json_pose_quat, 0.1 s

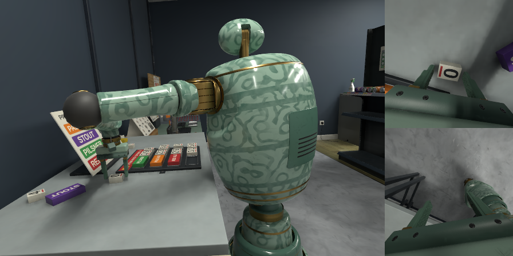R 397 -389 999, 0 0 -100, -99 -11 0, 85. L 386 425 877, 1 0 -100, 50 86 0, 68. Base. Camera -443 661 1188, 78 -59 -18, -61 -79 -7
{"right": {"position": [0.397, -0.389, 0.999], "rotation": [0.001, 0.744, -0.669, 0.001], "gripper": 0.085}, "left": {"position": [0.386, 0.425, 0.877], "rotation": [0.003, 0.260, 0.965, 0.000], "gripper": 0.068}, "base": [0.000, 0.000, 0.000]}

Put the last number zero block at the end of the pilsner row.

{"right": {"rotation": [0.001, 0.744, -0.668, 0.001]}, "left": {"position": [0.386, 0.425, 0.872]}}
